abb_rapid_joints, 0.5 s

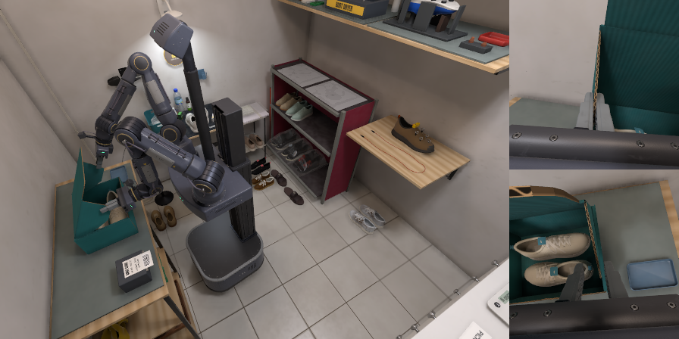R joints 32 5 33 126 -57 28 50, 442 -262 263, 52 -5 -85, -14 -99 -3, 28. L joints -49 63 -14 127 40 -87 -2, 488 9 229, 100 -3 -3, -3 -100 4, 2. Torso joints 576. Base. Camera 297 942 1094, -38 -61 -70, -83 56 -4
T_ROB_R: MoveAbsJ [32.1,5.2,33.2,125.7,-56.6,27.5,49.5], vmax, fine, tool0;
T_ROB_R: g_MoveTo 28.0;
T_ROB_L: MoveAbsJ [-49.3,63.2,-14.3,127.3,39.9,-86.7,-1.7], vmax, fine, tool0;
T_ROB_L: g_MoveTo 2.5;
Set_torso [575.6];
Set_base [0.0,0.0,0.0];

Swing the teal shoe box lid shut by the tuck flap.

T_ROB_R: MoveAbsJ [34.5,-1.6,33.0,109.7,-18.2,47.9,-13.4], vmax, fine, tool0;
T_ROB_L: MoveAbsJ [-49.1,62.9,-14.1,127.2,39.7,-85.6,-1.9], vmax, fine, tool0;
T_ROB_L: g_MoveTo 0.4;
Set_base [0.1,0.2,0.0];
